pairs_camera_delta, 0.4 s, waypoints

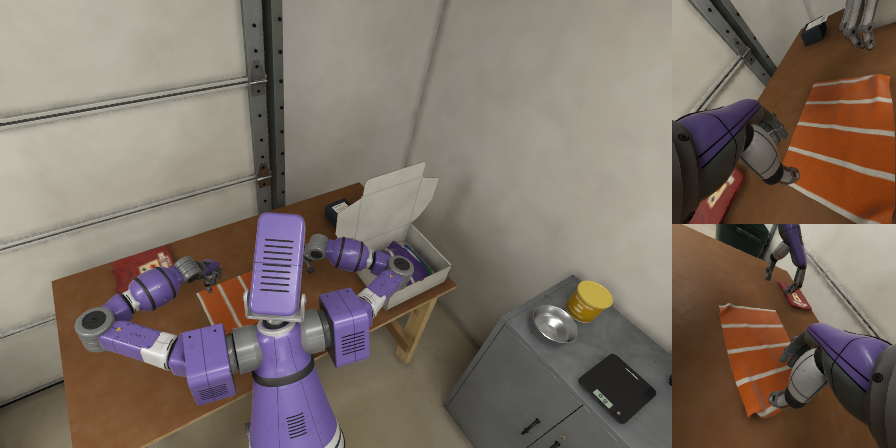R -182 203 1525, -8 70 71, -97 -22 11, 49, tips 14 15 124, 21 79 126, 4 79 125, -13 80 122. L -453 218 1479, -8 71 70, -22 67 -71, 50, tips 15 -15 124, 21 -79 125, 4 -80 125, -13 -79 122. Base. Camera 1390, 8 -71 -70

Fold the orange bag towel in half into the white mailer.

R: position x=-63 y=+49 z=+5 rotation rx=+1.3 ry=-16.2 rz=-16.8 thumb thumb_x=+0 thumb_y=+0 thumb_z=+0 index index_x=+0 index_y=+0 index_z=+0 middle middle_x=+0 middle_y=-1 middle_z=+0 ring ring_x=+0 ring_y=-1 ring_z=+0 | L: position x=+34 y=-7 z=+74 rotation rx=-1.9 ry=+18.1 rz=+17.4 grip=+1 thumb thumb_x=+0 thumb_y=+0 thumb_z=+0 index index_x=+0 index_y=+0 index_z=+0 middle middle_x=+0 middle_y=+0 middle_z=+0 ring ring_x=+0 ring_y=+0 ring_z=+0 | base forward=+0 left=+0 turn_left=+0.0
